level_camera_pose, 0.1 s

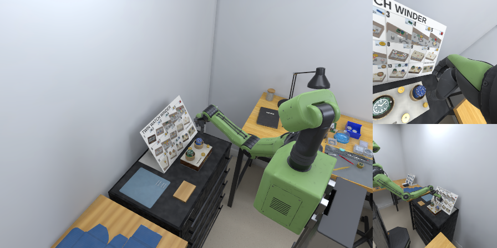R 100 1066 1192, 0 100 -1, -27 1 96, 50, tips 15 14 124, 24 79 125, 6 79 125, -10 40 66. Base. Camera 2147, 1 66 76, 100 -2 0
R525767548500600499473501596050t500500500i500500500m500500500r500500500 B500500500

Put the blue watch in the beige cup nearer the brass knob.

R525766548500600499473501596050i500501500r500500499
